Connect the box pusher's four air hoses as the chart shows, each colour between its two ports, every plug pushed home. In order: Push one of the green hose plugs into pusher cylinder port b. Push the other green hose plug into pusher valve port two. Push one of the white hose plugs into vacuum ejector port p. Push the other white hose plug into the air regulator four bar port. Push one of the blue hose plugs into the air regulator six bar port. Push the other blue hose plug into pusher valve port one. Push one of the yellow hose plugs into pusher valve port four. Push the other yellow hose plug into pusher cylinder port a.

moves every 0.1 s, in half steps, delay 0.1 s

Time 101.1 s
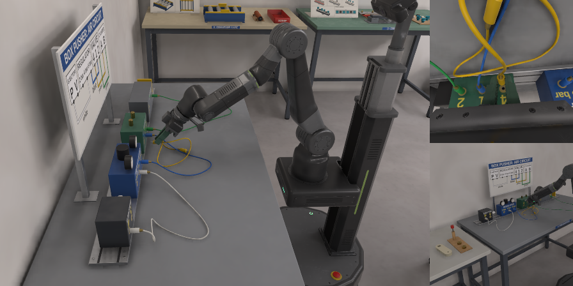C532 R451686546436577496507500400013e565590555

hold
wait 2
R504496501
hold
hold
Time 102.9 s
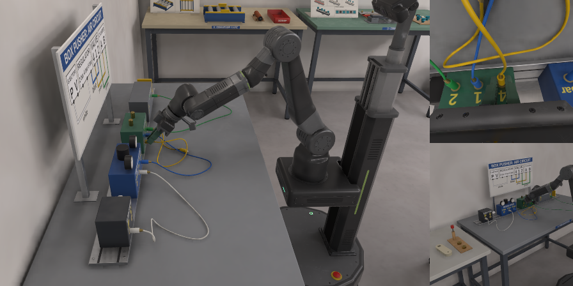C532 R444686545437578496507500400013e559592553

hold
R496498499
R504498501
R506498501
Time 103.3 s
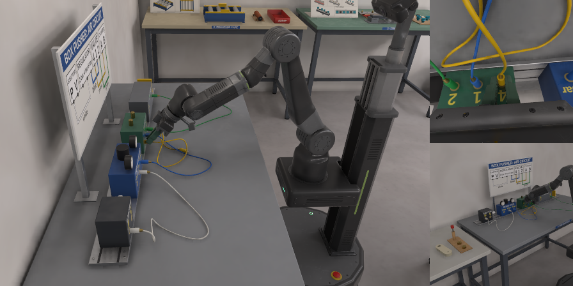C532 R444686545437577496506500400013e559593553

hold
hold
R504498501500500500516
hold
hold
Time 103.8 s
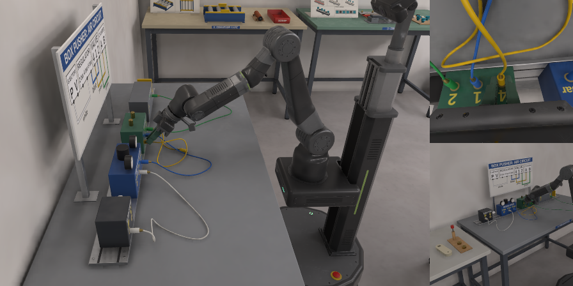C532 R444686545436577496507500400013e559592554

hold
R506490501
R514480502
R528464502500496500500
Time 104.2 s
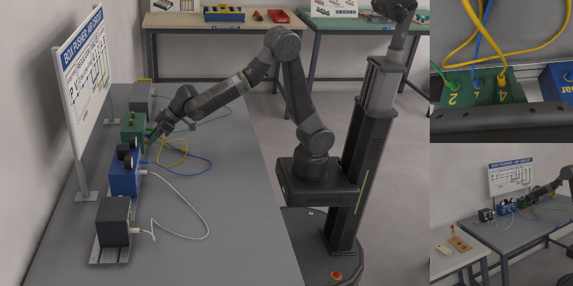C532 R444685545436577496507500400029e560592554

R542448503500490498500
R550438504501482494500
R552438503501474490500
R548446502503466490500
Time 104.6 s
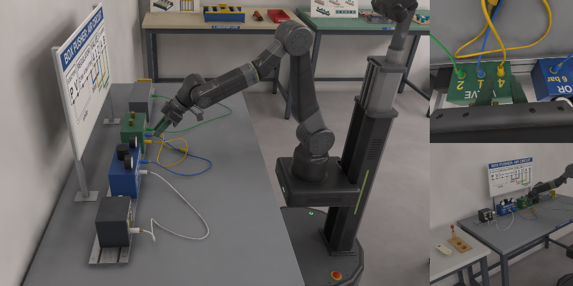C532 R452675546438578491514500401029e571587557

R542456501503462490500
R534466500503462490500
R528472500503464490500
R526476501505464491500
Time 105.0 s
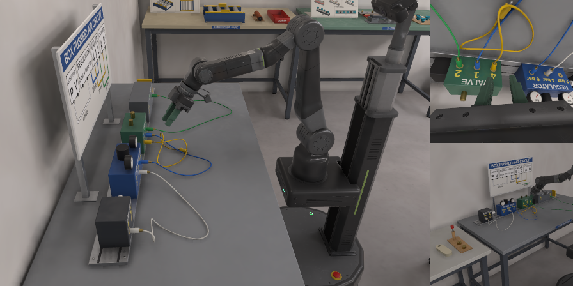C532 R461665546447582477540500408029e579584561

R524480503505462491500
R522484501505462491500
R520486503507464493500
R520488503507464493500
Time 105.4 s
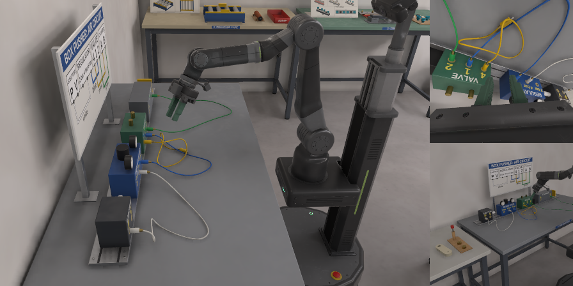C532 R466661546461586468564500423029e579584562

R518488502507464493500
R516490502507464495500
R514492502507462495500
R514494504509462495500
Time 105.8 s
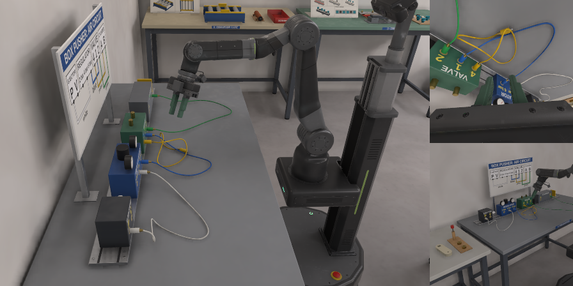C532 R470658546475590463583500444029e576585563

R514494504509464495500
R512496504506464497500
R510496503506464499500
R509498505508464499500
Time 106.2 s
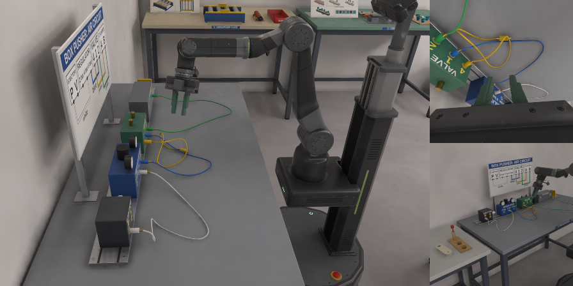C532 R473657547488592463595500469029e571586563

R510498503508462499500
R510500503508462499500
R507500505506464499500
R505500505506464501500
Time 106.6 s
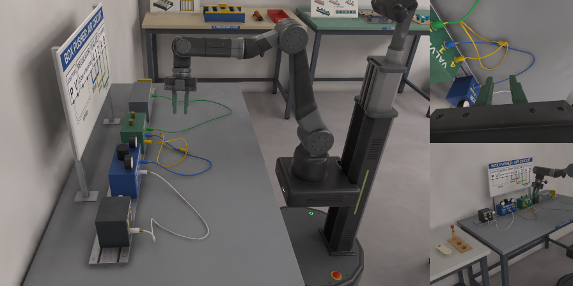C532 R474657548499595467600500498029e567588562

R505502505506462501500
R506504503506462501500
R503506504506464501500
R503506504506464503500
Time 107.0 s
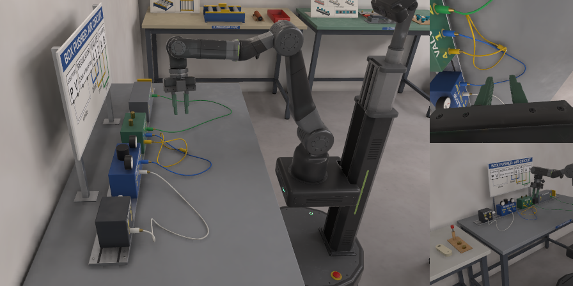C532 R475658549507596473597500526029e563590561

R501506504506462503500
R500508502504462502500
R500512502504462502500
R499514504504462502500
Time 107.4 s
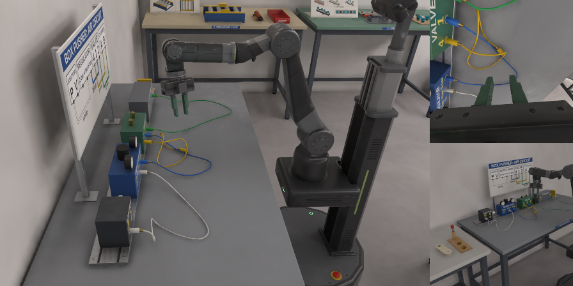C532 R475660550513597479585500552029e560591560

R498516502502462502500
R498520502500464500500
R498524502500466500500
R500530500500470500500
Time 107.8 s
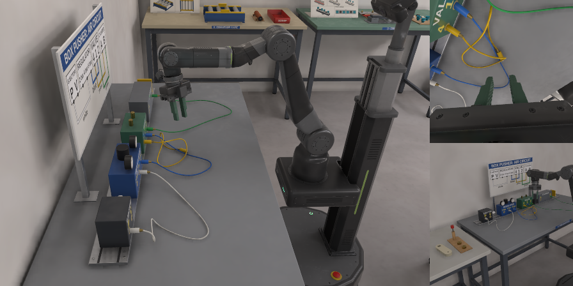C532 R474664550517597485567500575029e556593558

R502534496500476500500
R505532495500484500500
R507526495500492500500
R506516497
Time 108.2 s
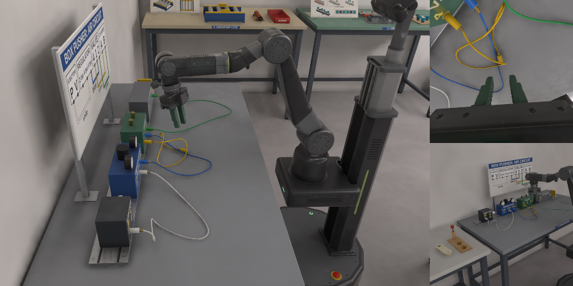C532 R474671549520597488552500586029e554595557

hold
R502500500498500500500
hold
R502500502500500500500
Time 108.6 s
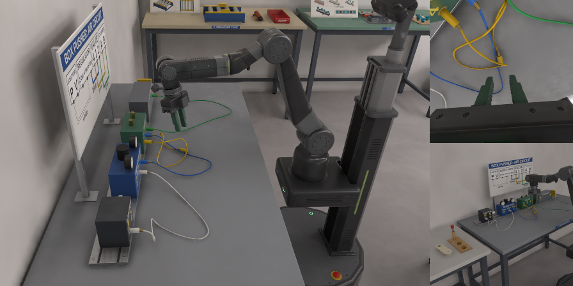C532 R475673549520597488550500586029e554595557

R503500504
R509504511500498500500
R514508520
R519514529500496498500
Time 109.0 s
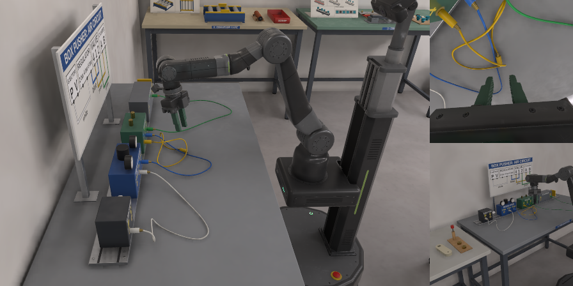C532 R475674550521597488550500587029e554595557

R522520535498494498500
R523526537498496498500
R522532533500496498500
R517538526
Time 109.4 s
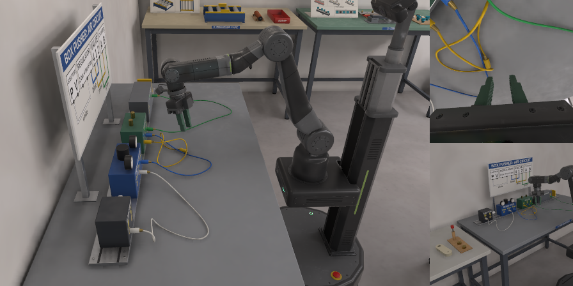C532 R480678557522597488547500588029e555594560

R510544517500498500500
R505546507
R499540492
R491530475
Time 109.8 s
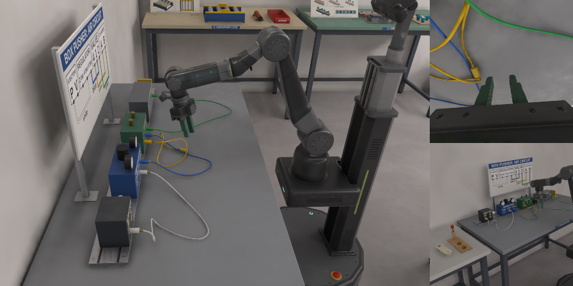C532 R482688561523597488546500589029e553595561

R486518464
R485506462
R486500466
R490498470
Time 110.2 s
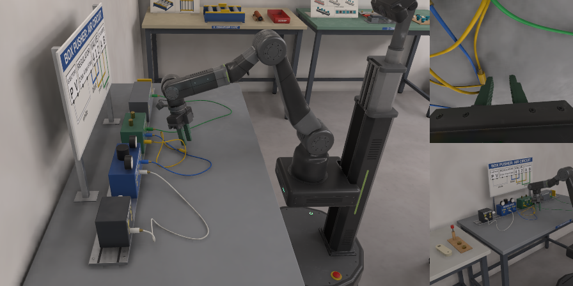C532 R479693553523597488546500589029e549597557

R493498479
R496498485
R497498492
hold
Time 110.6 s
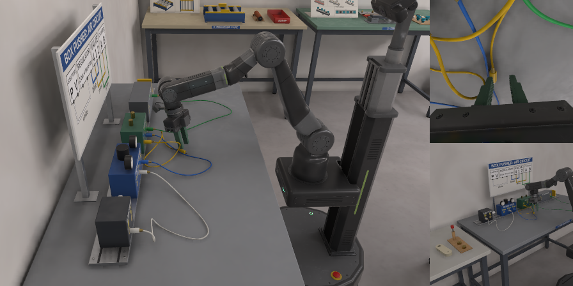C532 R477693549523597488546500589029e548598556

hold
hold
R501500496500514500500
R501500490500524500500
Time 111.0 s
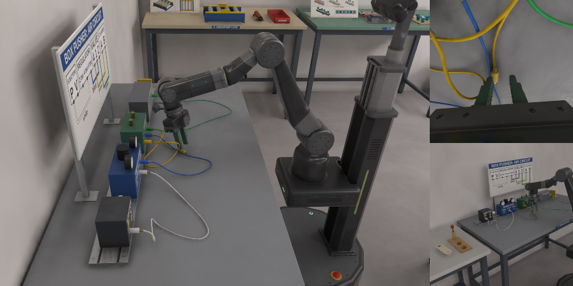C532 R477693549523597488547500588029e548598556

R499502492500518500500
R499506496
R500510498
R502512500
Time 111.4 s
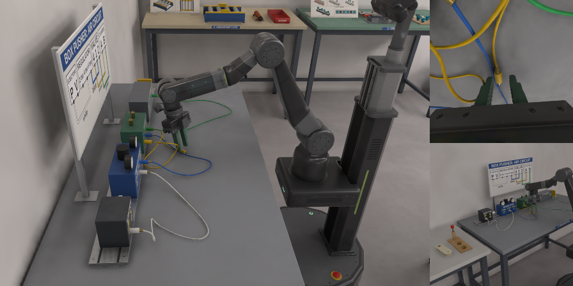C532 R476694547522597486556500583029e548598556

R502510500
R502506502
R505502505
R509500509
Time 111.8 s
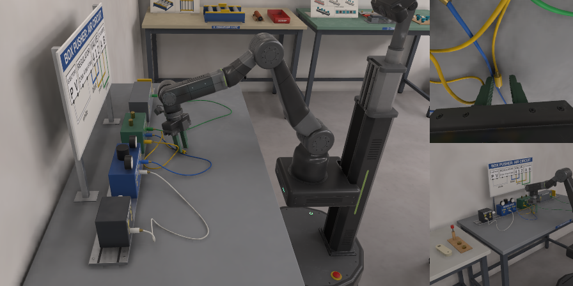C532 R476696547522597486556500583029e547599555

R510498513
R510498515
R510498513
R511498511
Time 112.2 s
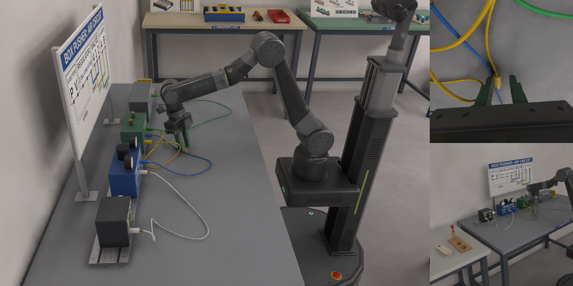C532 R478696550522597486556500583029e549598557

hold
hold
hold
R500500500495500495500
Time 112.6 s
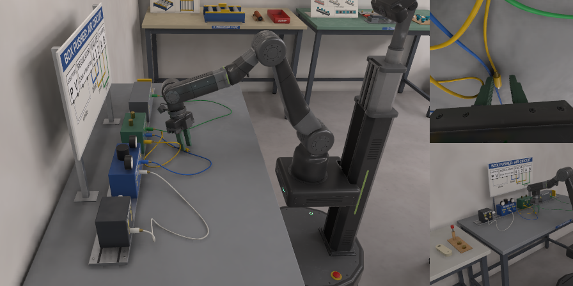C532 R479696551522597486556500583029e549597557

R500500500491498489500
R500500500493500489500
R500500498495500493500
R500498498497500496500
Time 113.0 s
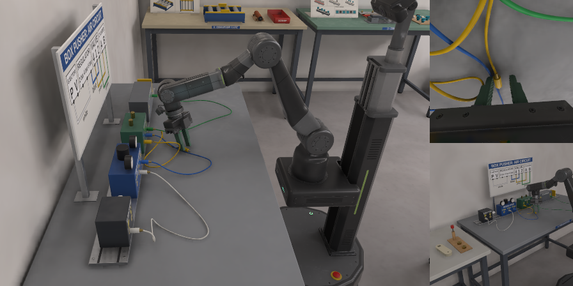C532 R479696551528594481556500583029e546599558

hold
R502500500
R502500500500500500471
hold
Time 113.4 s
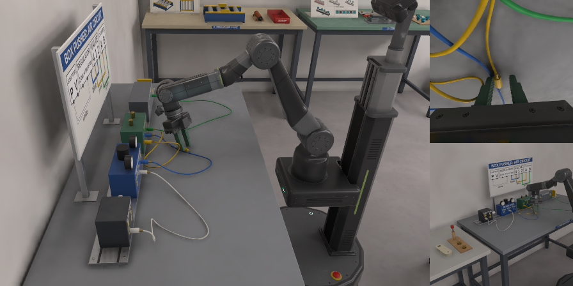C532 R478696551529594480556500583029e545600558

hold
hold
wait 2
R502490500
R504480502
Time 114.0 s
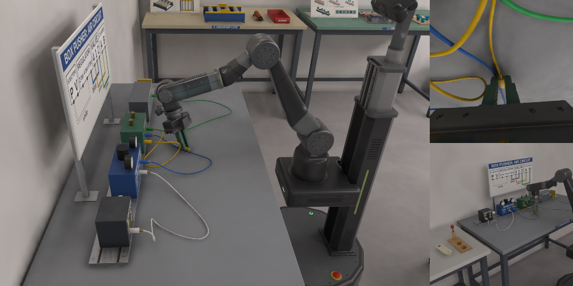C532 R478696551529594480556500583012e545600558

R505468505500504502500
R505458507500508502500
R507456507500510500500
R507462509500510498500
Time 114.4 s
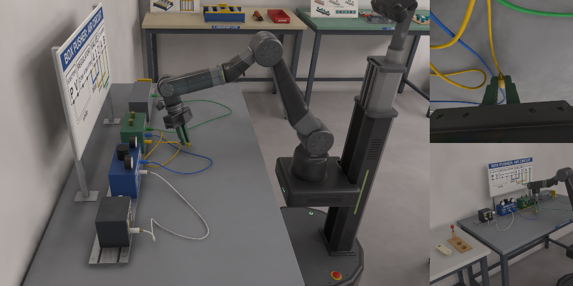C532 R479690552528594479558501581012e548598559

R505474507500508500500
R505484505500506500500
hold
R502496500
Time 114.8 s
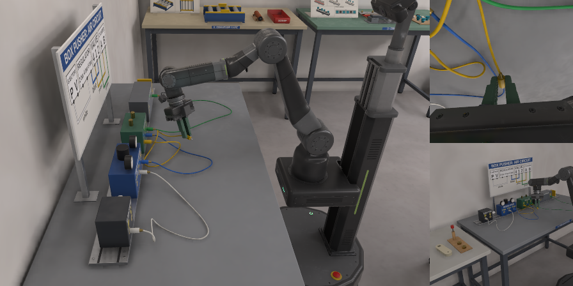C532 R480684553527594478563500577012e551596560

hold
hold
R501492504500504500500
R501486508500510500500
R498484514500518500500
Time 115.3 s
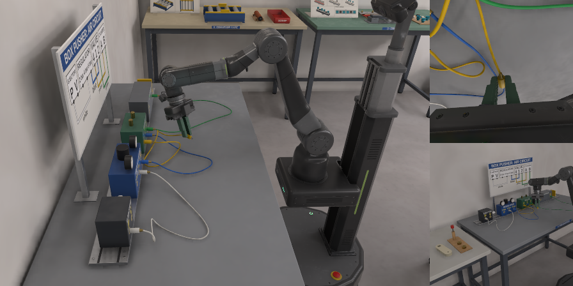C532 R480683553527594477564500576012e551596561

R497486520500524500500
R495490526500530500500
R494492528500536500500
R494494530498538500500
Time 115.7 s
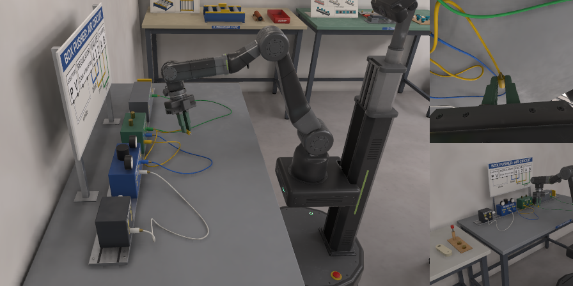C532 R479681557523594473577500564012e553595563

R496494530498538500500
R494496530500538500500
R494496528500538500500
R494498528500538500500
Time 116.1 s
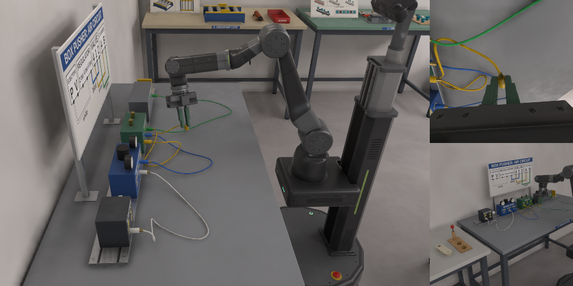C532 R478680564514593467592500539012e556593567

R494498530500538502500
R494496530500538502500
R494496528500538500500
R492498527500538500500
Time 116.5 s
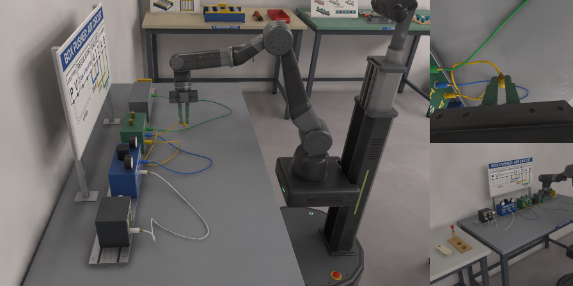C532 R476679570503593464599501510012e559592570

R492500529498538500500
R494500530498538500500
R492498529500538500500
R492498529500538502500
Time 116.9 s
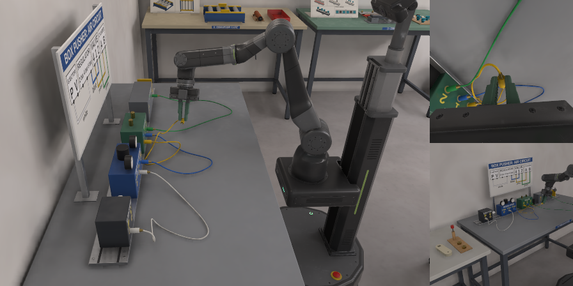C532 R474680577493593463598500481012e561591572

R492500529500538502500
R492500529500538500500
R490500531500538500500
R490500529500538502500
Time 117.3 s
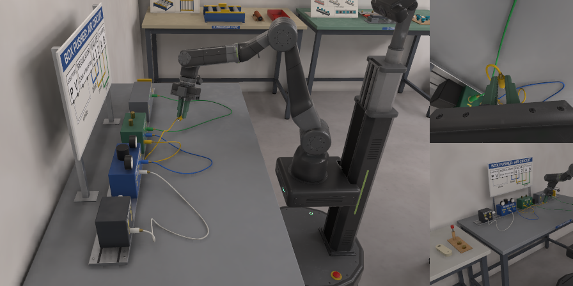C532 R472680584481593467587500450012e564590574

R492500529500538502500
R492500531500538500500
R490502533500538500500
R488504531500538502500
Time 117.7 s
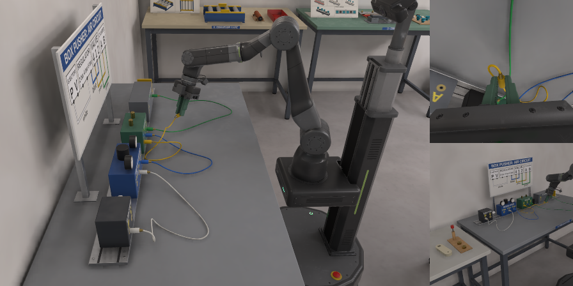C532 R469680590473592473571500430012e565589575

R488502531500538502500
R486502532500538502500
R482504532500538502500
R480506532500538500500
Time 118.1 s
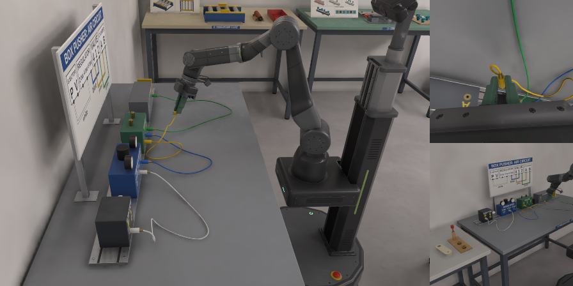C532 R466681597466592481548500412012e565589576

R476506531500538500500
R468508530500536502500
R460510527502534502500
R453512520502526500500
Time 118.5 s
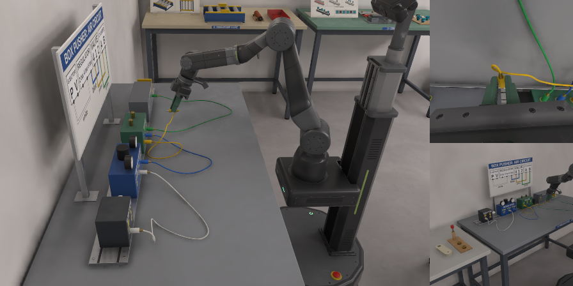C532 R460683604461592491521500402012e561591576

R450512512500516500500
R461510505500508502500
R474506501500504502500
R488502498
